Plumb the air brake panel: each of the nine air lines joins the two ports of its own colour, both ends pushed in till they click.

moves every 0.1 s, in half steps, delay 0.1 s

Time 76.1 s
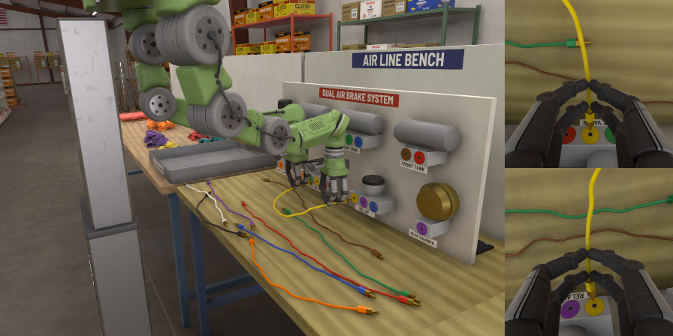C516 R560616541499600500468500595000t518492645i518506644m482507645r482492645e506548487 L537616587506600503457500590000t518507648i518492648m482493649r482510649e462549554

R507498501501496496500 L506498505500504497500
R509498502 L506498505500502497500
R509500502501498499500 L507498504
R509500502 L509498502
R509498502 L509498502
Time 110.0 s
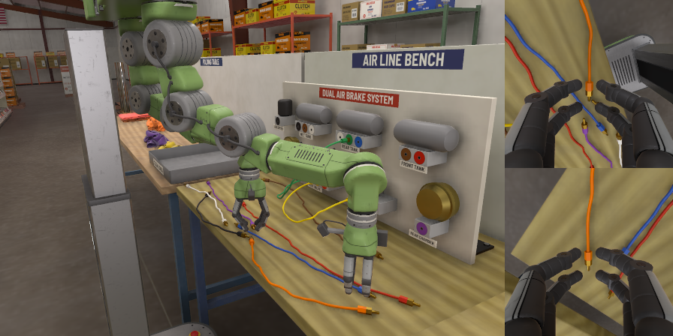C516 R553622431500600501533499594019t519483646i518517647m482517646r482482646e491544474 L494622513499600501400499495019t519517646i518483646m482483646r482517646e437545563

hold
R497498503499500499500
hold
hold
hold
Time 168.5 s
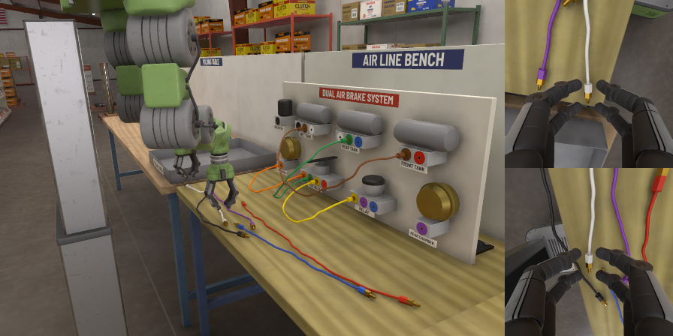C516 R468622559500600499595501532018t518483646i518517646m482518646r482482646e462540484 L423622651500600499420500440019t519517646i518483647m482483646r482517646e417546575

hold
hold
hold
R499508504500504500500 L504508493503496500500
R496518510499510499500 L511518485503494500500
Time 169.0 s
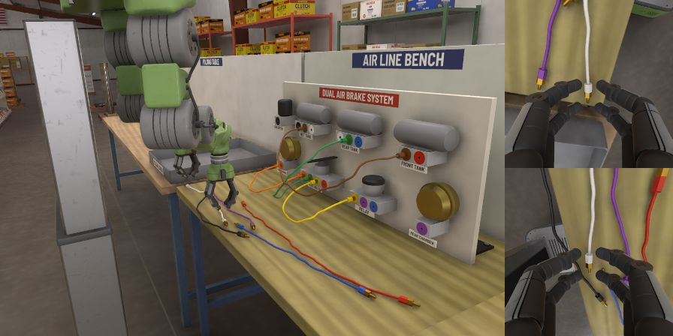C516 R468622559499600500595501532018t518483646i518517646m482518646r482482646e462540484 L423622651500600499420500440019t519517646i518483647m482483646r482517646e417546576

R495534517500514497500 L517534478501490501500
R495546523500518497500 L520546475501488501500
R496548516500514500500 L516548479501490501500
R497540506 L507542490503494500500
R499528499 L501528496
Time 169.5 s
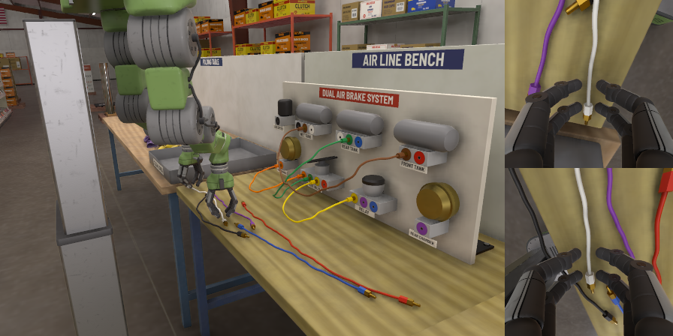C516 R468633564500600498598500520018t518483646i518517646m482518646r482482646e462541493 L427633647499600501425500434019t519517646i518483647m482483646r482517646e418550572

R497516497 L498516496
R498506496 L498506496
Ri500499500m500499500r500501500 Li500499500
Rt500504499i500493498m500494498r500507498
Rt500508497i500488496m500488496r500512496 Lt500500501
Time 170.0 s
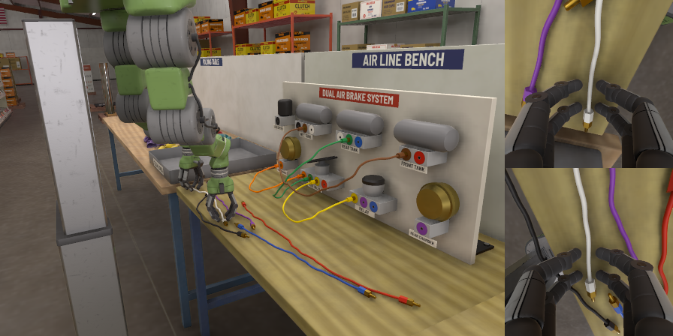C516 R467636564500600499598500520018t518483646i518517646m482517646r482483646e462542494 L427636647500600502426501433018t519517646i518483646m482483646r482517646e418552572

R498504496t500511496i500484494m500484494r500516494 L500504494499500501500t500499501i500502501m500502501r500498501
R500504497t500514494i500481491m500481491r500519491 L500506494t500497501i500504501m500504501r500496501
Rt500512495i500483492m500483492r500518492e499506499 Lt500496500m500504500r500495500
Lt500494500i500506500m500506500r500494500
Rm500482492e498514496 Lt500494500i500506500m500506500r500494500e501502499
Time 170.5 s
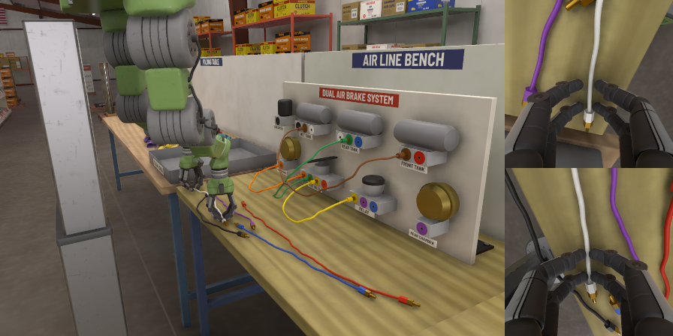C516 R467636564500600499598500520002t518489644i518508643m482509644r482491644e462543494 L427635647500600502426501433013t519514647i518485647m482486647r482513647e418552572

Rt500512495 Lt500495500i500506500m500505500r500494500
Lt500495500i500506500m500506500r500494500
Rt500513495r500518491 Lt500495500i500506500m500507500r500493500
R500500497i500482492 L498506496t500494499i500506499m500507499r500493499
R500494497i500482491m500481491 L500500494t500493499i500507499m500509498r500491498
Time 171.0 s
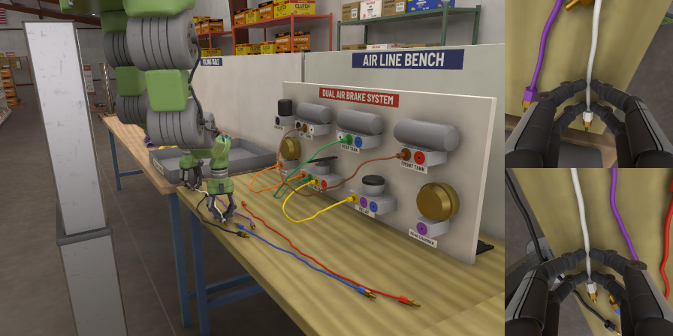C516 R467636564500600499598500520002t518490645i518508644m482509644r482491644e462545493 L427635647499600502426501433003t519508648i518490648m482490649r482509649e418551572

R500482497t500513494 L498490493t500496498i500505498m500506497r500494497
R497462503t500514494r500519491 L500468492t500490495i500514494m500516493r500485493
R496446504i500481490 L502446491t500483491i500524488m500525487r500475487
R494446503m500480490r500519490 L504444487t500478489i500530484m500531483r500469483
R493454505r500520490 L504454484
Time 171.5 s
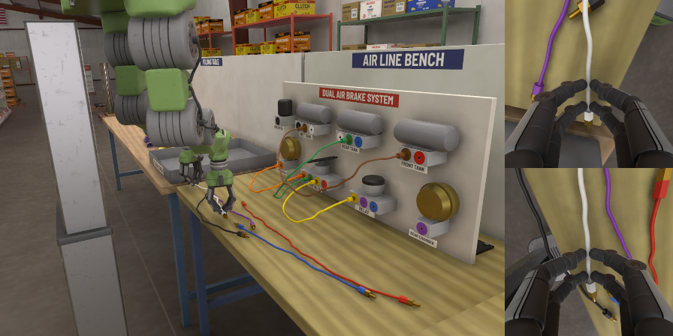C516 R467628565500600499598500520002t518490645i518508645m482509645r482492645e461542492 L428628646499600501426500433002t519508648i518490648m482491648r482508648e418550570

R496474504i500480490 L501474490
L500492497
Rt500514493
hold
hold
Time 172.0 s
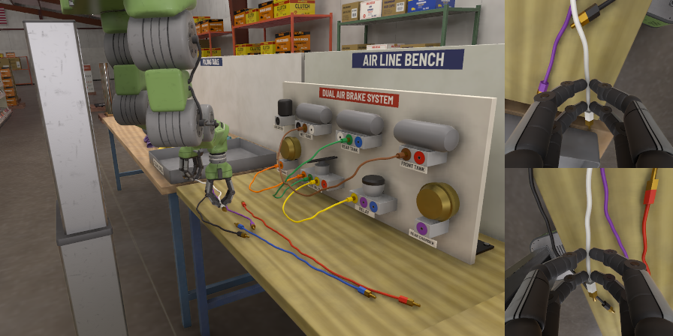C516 R467623566500600499598500520002t518490645i518508645m482509645r482492645e461540492 L428624645499600501426500433002t519507648i518490648m482491649r482508649e418549568

hold
R498498493 L500496494
R500498492 L500496494
L500496494
hold
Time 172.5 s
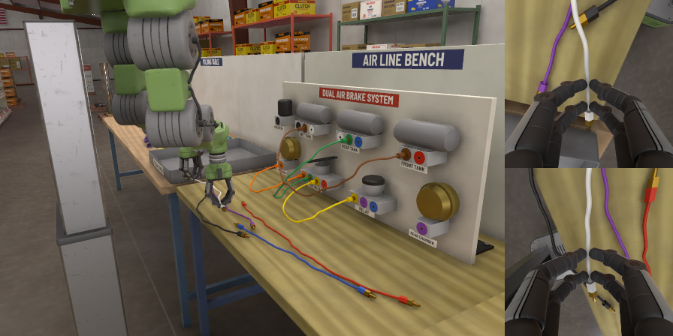C516 R467623565500600499598500520002t518490645i518508645m482509645r482492645e461540491 L428623644499600501426500433002t519507648i518490648m482491649r482508649e418549568

hold
hold
R500502497501496499500 L497502500500506500500
R500506494501490499500 L496506502500514500500
R500514492501482501500 L493510502499524499500
R500522492501476501500 L492516503499532499500
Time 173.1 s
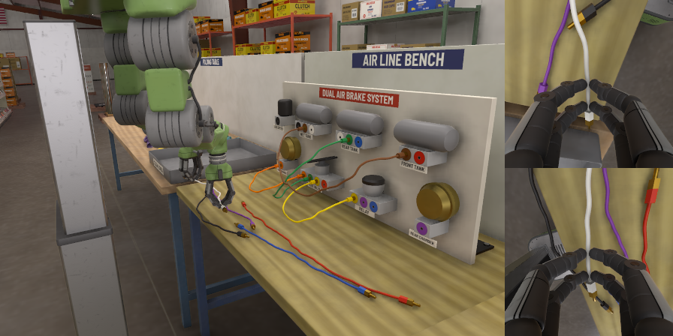C516 R467624565501600499597499523002t518490645i518508645m482509645r482492645e461541491 L428624645499600501423500437002t519507648i518490648m482491649r482508649e418549568

R500536494503480500500 L493532505500528500500
R498542496501490499500 L494544503500518500500
R498536496500496500500 L497538500500510500500
R500520497 L499524499
R500508497
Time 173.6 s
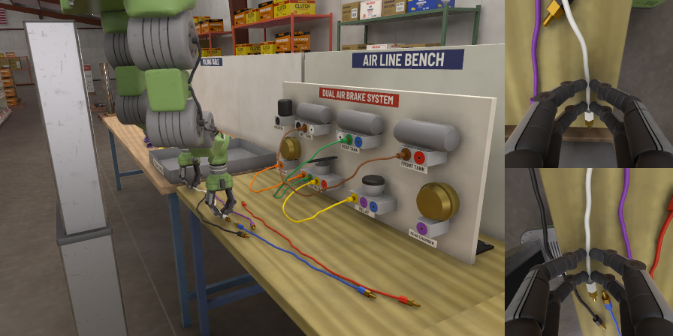C516 R467634564500600500593500537002t518490645i518508645m482509645r482492645e461545492 L426633646500600500411500454002t519507648i518490648m482491649r482508649e418552571

hold
hold
hold
hold
L499500499
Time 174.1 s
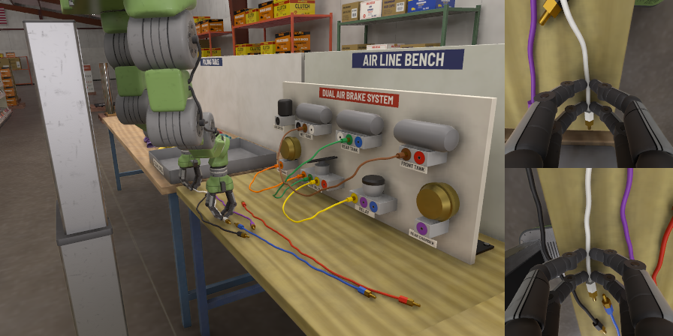C516 R467634564500600500593500536002t518490645i518508645m482509645r482492645e461545491 L426634646500600500411500454002t519507648i518490648m482491649r482508649e418552571

R500500500
hold
R499498499
hold
hold
hold
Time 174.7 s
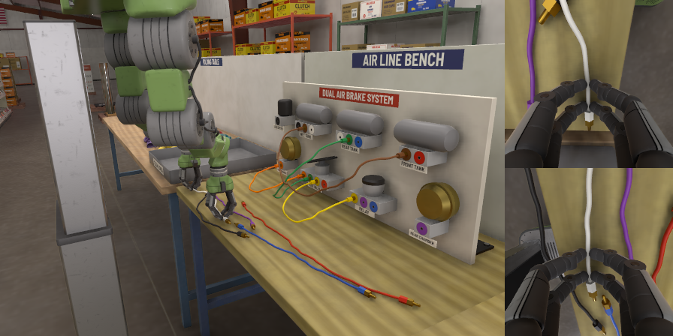C516 R467634564500600500593500536002t518490645i518508645m482509645r482492645e461545492 L426634646500600500411500454002t519507648i518490648m482491649r482508649e418552571

Rt500513494i500482491m500482491r500517491 L500498497t500482490i500527486m500527485r500473485
Rt500505497i500492496m500492496r500507496 Lt500493495i500514493m500514492r500486492
Rt500496501i500504501m500503501r500496501 Lt500505498i500499497m500498497r500503497
Rt500493501i500509502m500508502r500492502 Lt500509499i500493499m500492498r500509498
Rt500493501i500510502m500509502r500491502 Lt500509500i500491500m500491499r500509499
Lr500508500
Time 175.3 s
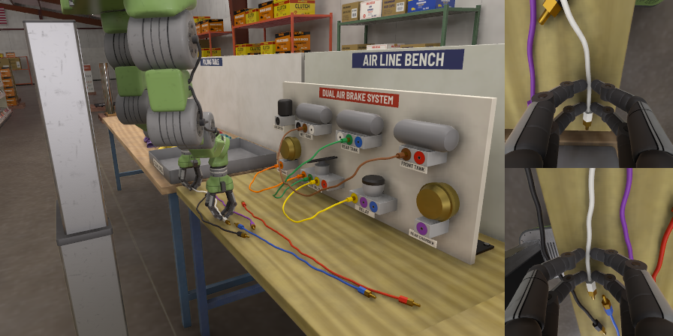C516 R467634564500600500593500536011t518485646i518513646m482513646r482487646e461545492 L426635646500600500411500454011t519514646i518487646m482488646r482513646e418552571

Rt500499500i500503500m500502500r500497500 Lt500502500i500497500m500497500r500503500
hold
R500490497i500499500 L500490497i500501500r500499500
R500474497 L500478497
R510454492500502500500 L503460500
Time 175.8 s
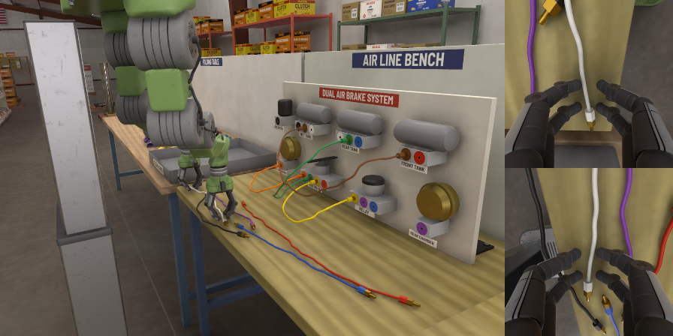C516 R467634564500600500593500536019t518483646i518517646m482517646r482483646e461545492 L426634646500600500411500454019t519517647i518482647m482483646r482518646e418552571

R527436482500508500500 L512440505500502500500
R551444468500514500500 L528442517500506500500
R575472457500518500500 L547464529500508500500
R584494452500520500500 L560484538499510499500
R584500452499520499500 L563494541500512500500
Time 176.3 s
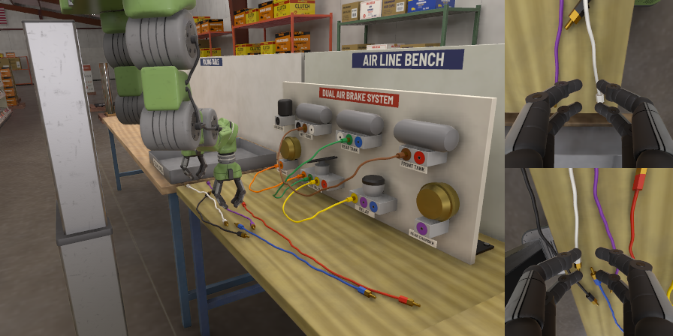C516 R477622559500600501596500528018t518483646i518517647m482517646r482483646e465542484 L432622650500600500410500457019t519517647i518483647m482483646r482517646e420547574

R569500460499518499500 L553498534500510500500
R546500474499512499500 L533498520501506499500
R523498483499506499500 L516496509
hold
hold
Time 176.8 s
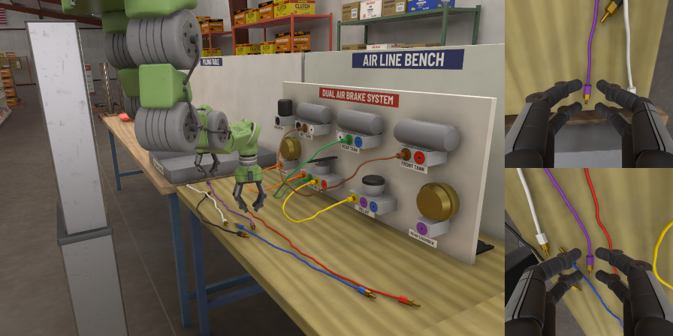C516 R493622551500600500599500515018t518483646i518517647m482517646r482483646e469542479 L444622658500600500407500464019t519517647i518483647m482483646r482517646e426543584

hold
hold
hold
R500500497
L500498500
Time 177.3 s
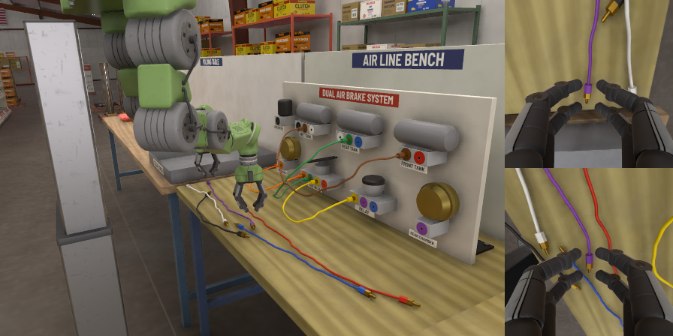C516 R493622551501600500599500515018t518483646i518517647m482517646r482483646e469542479 L444622658500600500407500464019t519517647i518483647m482483646r482517646e426543584

hold
hold
hold
R497508503500498500500 L501506490500502500500
R496518510500492500500 L503518481500504500500
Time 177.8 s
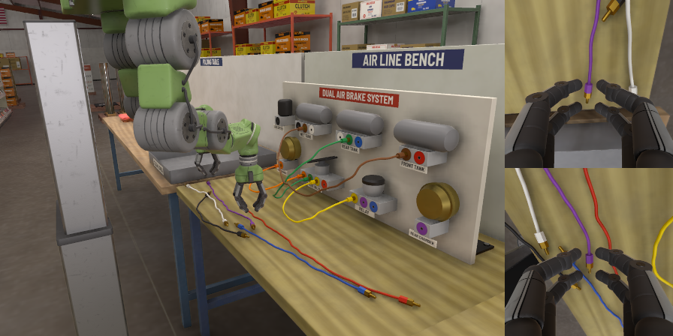C516 R493623551501600500599500515018t518483646i518517647m482517646r482483646e469542479 L444623658500600500407500464019t519517647i518483647m482483646r482517646e426543584

R495534517500486500500 L506534473501506501500
R495546520500484500500 L509544470501508501500
R496548513500488500500 L506546476
R497540506 L501540487501502499500
R499528501 L500528494
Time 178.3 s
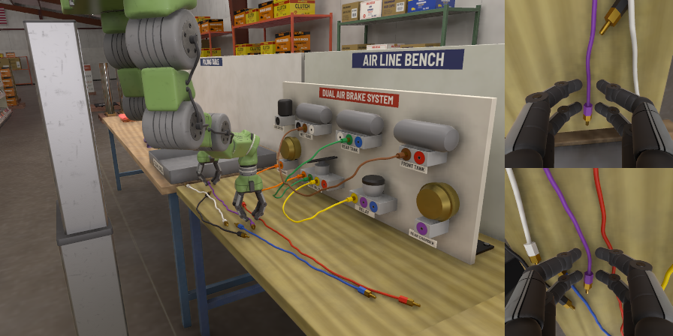C516 R492633555500600499597500525018t518483646i518517647m482517646r482483646e470545485 L446633653499600500405499469019t519517647i518483647m482483646r482517646e427547581

R499516499 L498516496
R498506496
Ri500499500r500501500
Rt500503499i500494498m500494498r500506498 Li500499500
Rt500507497i500489496m500489496r500511496
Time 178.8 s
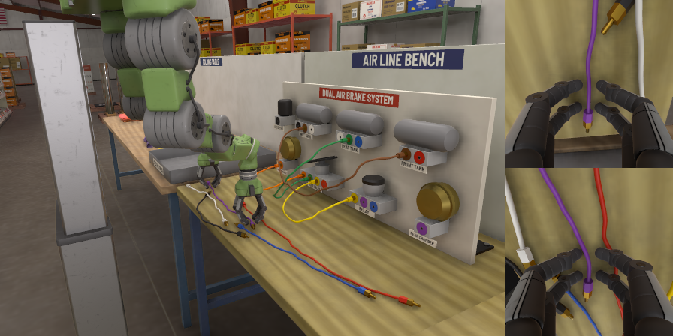C516 R492636555500600500597500525016t518483646i518516646m482516646r482484646e471546487 L446636653500600501405500469018t519517646i518484646m482483646r482517646e427548581

R498504496t500510497i500486495m500486495r500514495 Lt500498500i500502500m500502500r500498500
R500504497t500513495i500482492m500482492r500518492 L498506496t500496500i500504500m500504500r500496500
Rt500512495i500483492m500483492r500517492 Lm500504500r500496500
Rt500512495i500483492m500482492r500517492 Lt500496500i500504500m500504500r500496500
Rr500517492 Lt500495500i500504500m500504500r500496500
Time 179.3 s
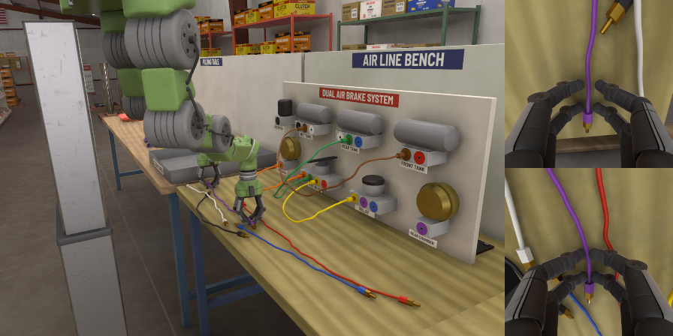C516 R492636555500600500597500525003t519489644i518508644m482509644r482491644e471546487 L446636653500600501405500469013t519515646i518486646m482486646r482514646e427548581

Li500504500m500504500r500496500
Lt500495500i500504500m500505500r500496500
Rt500513495r500518491 L501504496t500495500i500504500m500505500r500495500
R500500497 Lt500495500i500504500m500505500r500495500
R500492497i500482491m500482491 L501496496t500495500i500504500m500506500r500494500
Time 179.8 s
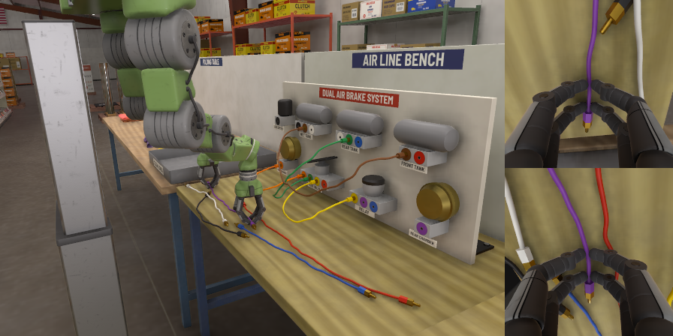C516 R492636555500600500597500525003t519489644i518508644m482509644r482491644e471546487 L446635653500600501405500469002t519509647i518491647m482491647r482510647e427548581

R500482497r500519491 L501486496500500500500t500494500i500505500m500506500
R497462503t500513494m500481491 L501466493t500494500i500506500m500508499r500492499
R494448503 L501446490t500492499i500507499m500509498r500491498
R495444506i500481491 L502444486t500495498i500505498m500507497r500493497
R493456505 L502454486t500488494i500516493m500518492r500483492
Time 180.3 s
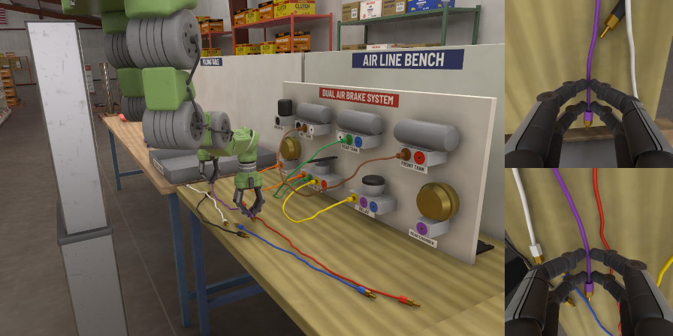C516 R492628556501600499597500525003t519490645i518508644m482509644r482491644e470544485 L446628652500600501405500469000t519506649i518491649m482491650r482509649e426547578

R496474504 L502474491t500482491i500525487m500527486r500474486
Ri500481490 L501492496t500478488i500531482m500533481r500468481
Rt500514494
hold
hold
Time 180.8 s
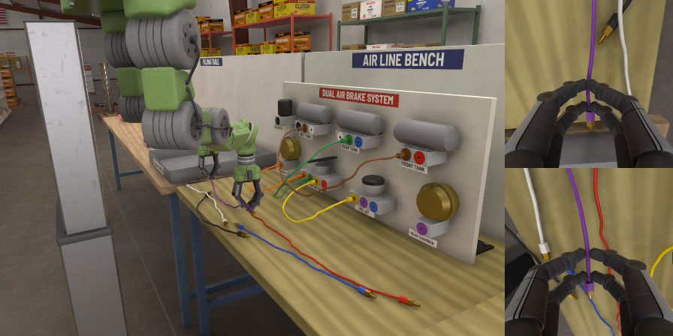C516 R491623557500600499597500525002t519489645i518508645m482509644r482491644e470541486 L447623650500600501405500469000t519503647i518492649m482492649r482509649e426546576

Ri500480490r500520491
hold
Rm500480490
Rr500520490
R501496496500498500500 L501496496
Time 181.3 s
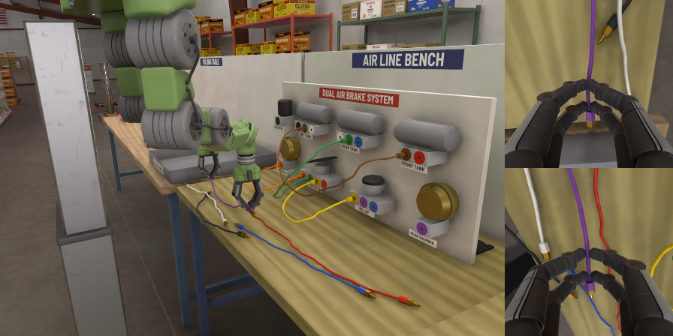C516 R491623557500600499597500525002t519489645i518508645m482509645r482492645e470541486 L447623650500600501405500469000t519503647i518492649m482492649r482509649e426546576

R504490484501490501500 L511488488
R507480469501480501500 L526476475500502500500
R513468447500464500500 L546458455497504500500
R518460433500452500500 L562444441497504500500
R518460430501448501500 L568442432499504499500
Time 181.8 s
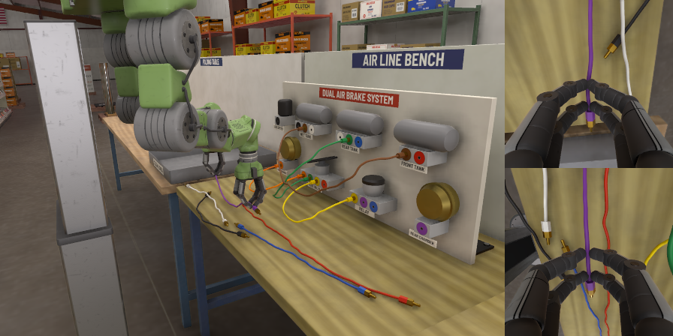C516 R494617548500600500587500549002t519489645i518508645m482509645r482492645e469541475 L457615642500600500404500471000t519503647i518492649m482492649r482509649e428544570

R517462437501446501500 L566446428497506497500
R516466444499444501500 L566450425496506499500
R515472451497444500500e494510465 L565454423496504499500
R512478457499446499500e493520469 L562456421496504499500
R511482461500446500500e495518473 L560458417497504500500
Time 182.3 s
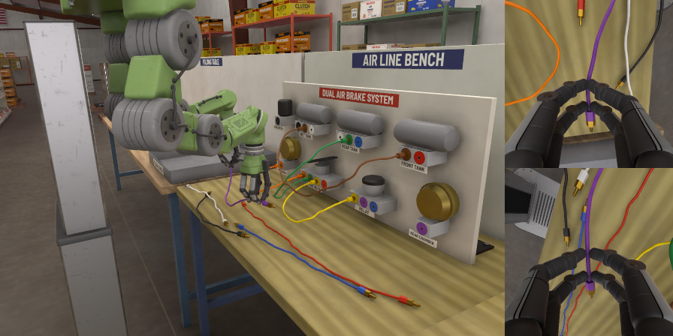C516 R498609535499600501556500583002t519489645i518508645m482509645r482492645e467542465 L473604625501600499403500475000t519503647i518492649m482492649r482509649e431541561

R511484464499446501500 L557460411497504500500e507492463
R509488470497446500500 L555462407499504499500
R507494477499446499500 L554466403499504499500
R508496485501446499500 L552468401
R505502491500446500500 L551472400497504500500
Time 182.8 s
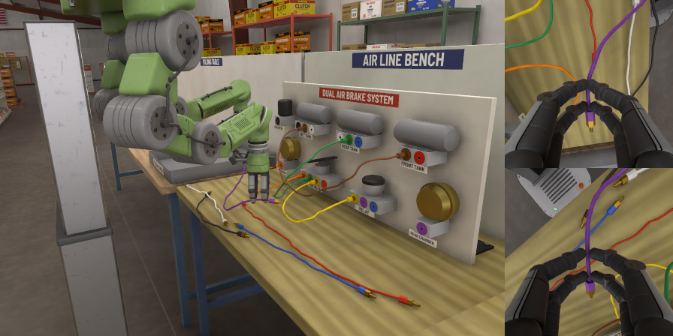C516 R501606527499600500509500600002t519489645i518508645m482509645r482492645e466545459 L488594601501600498402500479000t519503647i518492649m482492649r482509649e432538550

R504506496499448499500 L548474397
R503508500500452497500 L541478402500502500500
R502510504501456499500 L536482413500502500500
R500508506500468500500 L525488437
R500506503500482500500 L514494461
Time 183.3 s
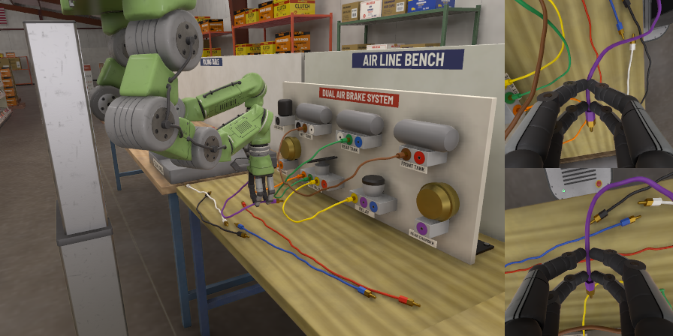C516 R503609527500600500463500593002t519489645i518508645m482509645r482492645e466548460 L501587575500600499402500481000t519503647i518492649m482492649r482509649e432536542

R499502501501492499500 L505498483t500486493i500523488m500525487r500475487
L500498494t500490495i500517492m500519491r500481491
hold
hold
Lt500489495i500518492m500520491r500480491
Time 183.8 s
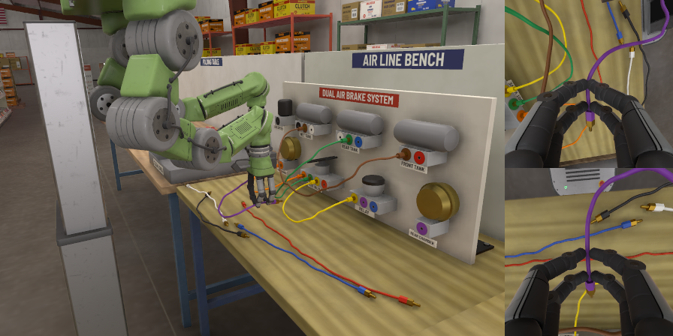C516 R503609528501600500459500591002t519489645i518508645m482509645r482492645e466549459 L502587573500600498402500481000t519504647i518492649m482492649r482509649e432537542

Li500519491m500520490r500479490 B500496500
R499498499 Lt500488494m500521490 B501485500
Li500520490 B503471500
Lm500522489r500478489 B504459500
Lt500487494r500477489 B505451500
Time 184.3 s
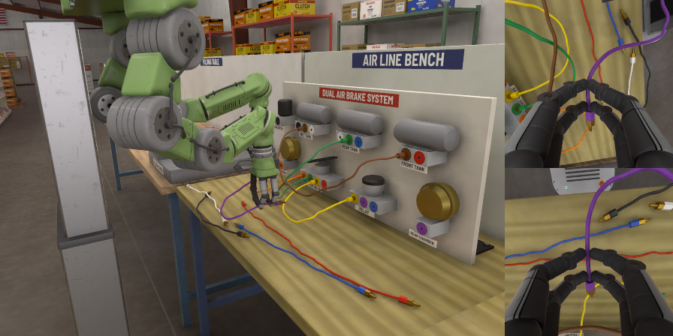C516 R506609522501600500459501591002t519489645i518508645m482509645r482492645e469549454 L505588568501600497402500481000t519504647i518492649m482492649r482509649e436536536

Li500521489m500523488 B505446500
Lt500487493r500476488 B506446500
L494500503t500486493i500522489m500524488 B505452500
Lr500475488 B504462500
Li500523488m500525487r500475487 B502474500
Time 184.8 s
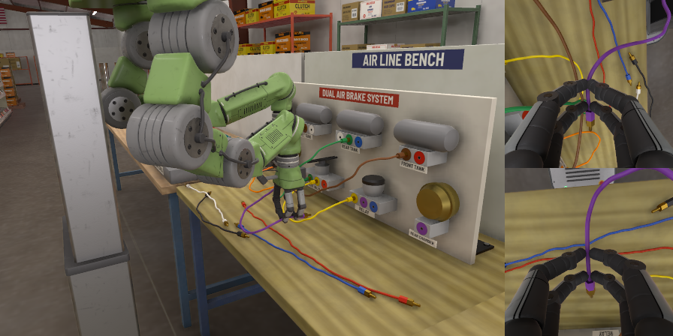C516 R524609495500600501459499591002t519489645i518508645m482509645r482492645e486549428 L523587540500600499402500481000t519504647i518492649m482492649r482509649e453537510

Lt500485493r500474487 B501488500
Lt500485492i500524487m500526486r500474486
Li500525487r500473486
Lt500484492m500527486
Lt500484491i500526486m500527485r500472485
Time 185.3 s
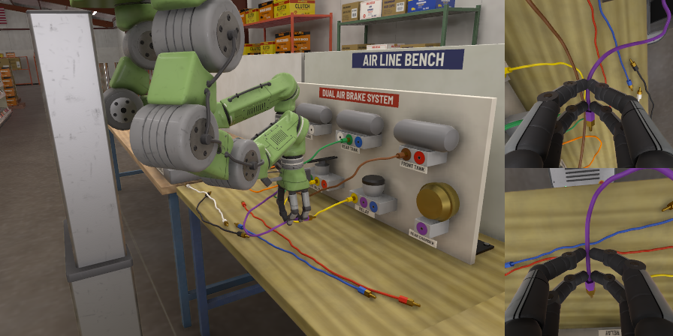C516 R524609494501600500459500591002t519489645i518508645m482509645r482492645e487549425 L523587540500600498402500481000t519503648i518492649m482492649r482509649e454537507

Lm500528485
Lt500483491
Li500527485m500529484r500471484
hold
Lt500482490i500528484m500530483r500470483
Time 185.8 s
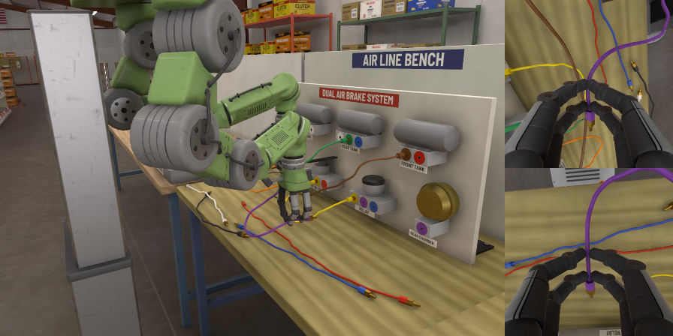C516 R525609493501600500459500591002t519489645i518508645m482509645r482492645e488549425 L524587538500600498402500481000t519503647i518492649m482492649r482509649e454537507

hold
R500498497 L500496497
R511492488 L511488488500504500500i500529483m500531482r500469482
R526486475 L526478475500510500500t500481489e523502502
R552476458501500499500 L550462457499520499500i500530483m500532482r500468482
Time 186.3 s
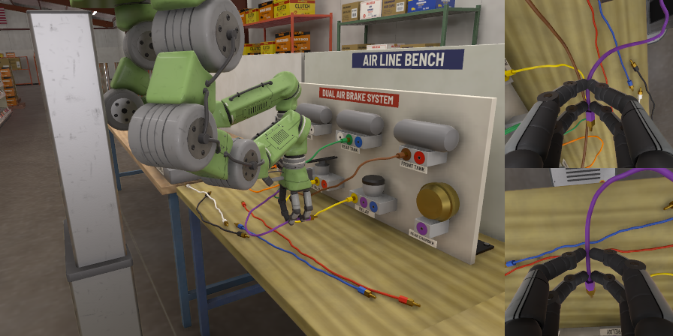C516 R527608491501600500459500591002t519489645i518508645m482509645r482492645e488549424 L526585537500600498401500484000t519503647i518492649m482492649r482509649e456536508

R577470443501502496500 L573452444497532500500i500530482m500532481
R592470438501502496500 L582456443497542500500
R596480442501500496500 L580472445497550500500
R594490453501500493500 L572490457499554499500
R588498464501500493500 L561508472499554499500
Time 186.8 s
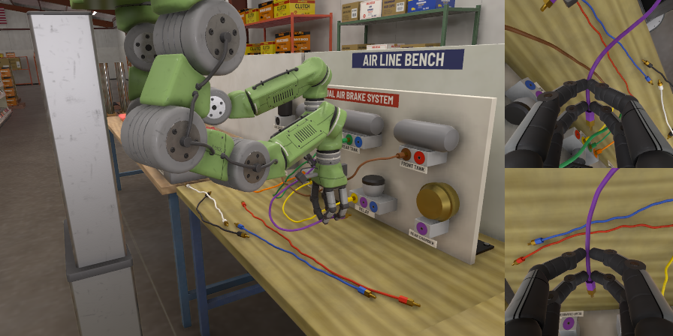C516 R549602478503600502460499592003t519489645i518508645m482509645r482492645e491548422 L545577524498600496402499520000t519503647i518492649m482492649r482509649e471531508

R581508474501500493500 L549528485499554499500
R576516482501500493500 L541542494499554499500
R572522493502500491500 L534556504500554497500
R568528500502500491500 L529568513500554497500
R567534507501500493500 L525582520500556497500
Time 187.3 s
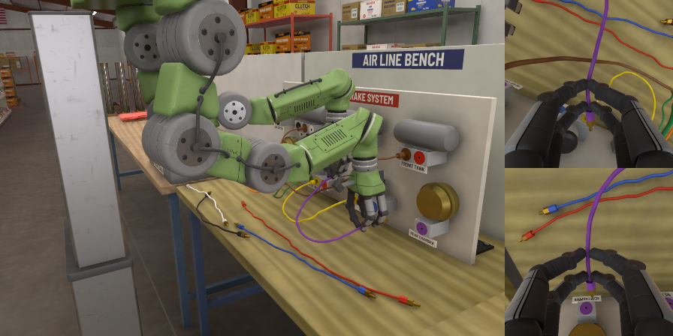C516 R570606473509600504460500592003t519489645i518508645m482509645r482492645e501550426 L558587522496600496424499565000t519503647i518492649m482492649r482509649e484534508

R566540514501500493500 L522590526501554496500
R562540518504500493500 L517594529501548496500
R553536522504500493500 L513590531501538496500
R536524520 L508568524501524496500
R522512515 L504542517501512499500
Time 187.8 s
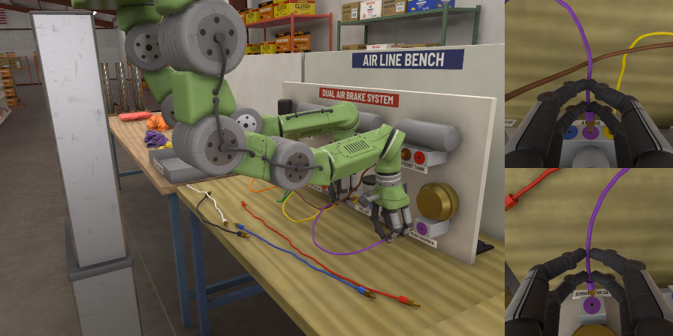C516 R587616477513599506460500592003t519489645i518508645m482509645r482492645e513551431 L564611529496600498458500591000t519503647i518492649m482492649r482509649e490544511

L499520507501504499500
R500498503
hold
hold
hold
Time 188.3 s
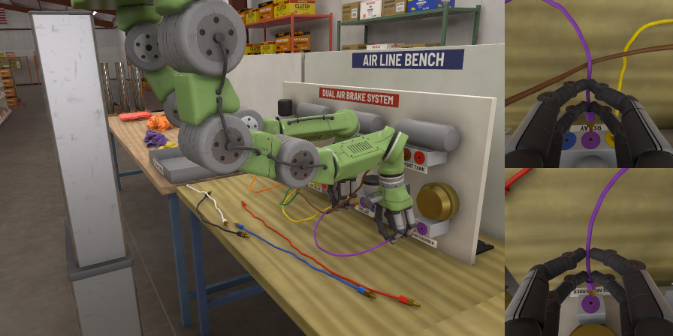C516 R589617479514599506460500592003t519489645i518508645m482509645r482492645e515550433 L564615530496600498462500592000t519503647i518492649m482492649r482509649e491545512

hold
L499498501
R499500501 L497498503
hold
hold
hold
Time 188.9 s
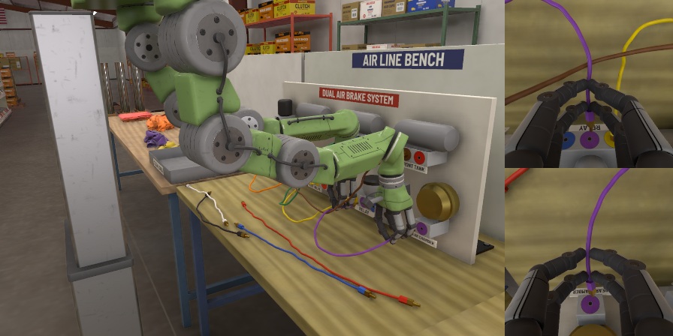C516 R589618479514599506460500592003t519489645i518508645m482509645r482492645e516550433 L564615530497600498461500592000t519503647i518492649m482492649r482509649e491545512

R507498501500506497500 L506500500501502499500
R516498504503510494500 L514502502501504496500
R519498506503508494500 L517500505
R516498506500506497500 L516500506
R513498506 L513498506501500499500
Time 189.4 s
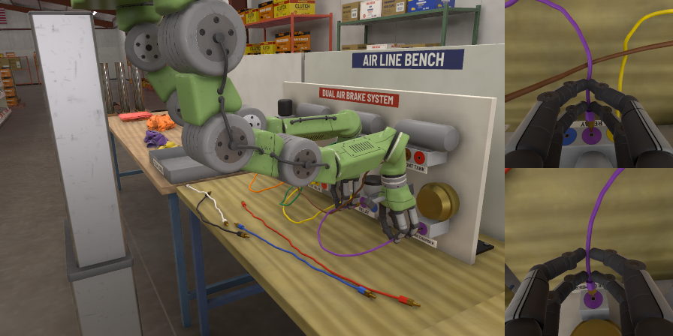C516 R593618480517598506465500594003t519489645i518508645m482509645r482492645e517550434 L568615531498600499463500593000t519503647i518492649m482492649r482509649e493544513

R510498504 L509498505
R507498504 L507496504
R506498503 L506494503
Lt499483491i500527485m500528484r500472484
R503496503 Lt499485492i500524487m500526486r500474486
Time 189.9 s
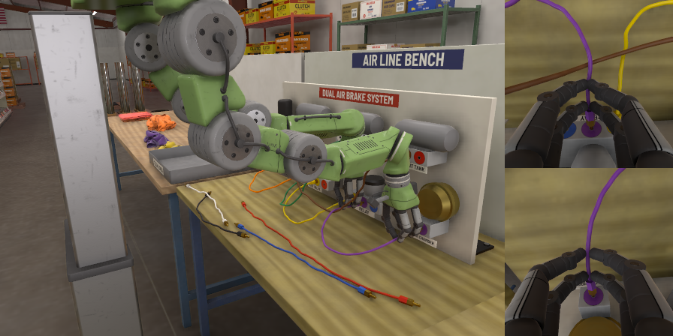C516 R595618481517598506466501594003t519489645i518508645m482509645r482492645e520549436 L570615532498600499463500593000t519503647i518492649m482492649r482509649e497541514

Lt500483490i500527485m500529484r500472484
Lt500485492i500524487m500526486r500474486
Lt500483491i500527485m500529484r500471484
Lt499481489i500529483m500531482r500469482
L501496501i500530482m500532481r500468481
R506498503 L507496504
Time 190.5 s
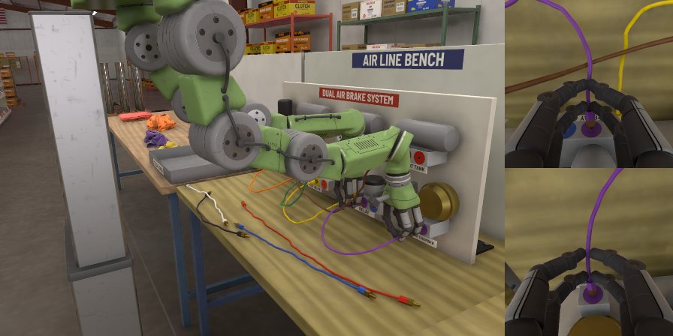C516 R596618482517598506466500594003t519489645i518508645m482509645r482492645e520548436 L570615533498600499463500593000t519504647i518492649m482492649r482509649e497541514

R515498508 L516496509
R520498510 L520498510t500486493i500523488m500525487r500475487
R523496513 L525496512t500484491i500525486m500527485r500473485
R522500512t500515493 L523496510t500482490i500528484m500530483r500470483
R525498512 L525496512t499481489i500530482m500532481r500468481
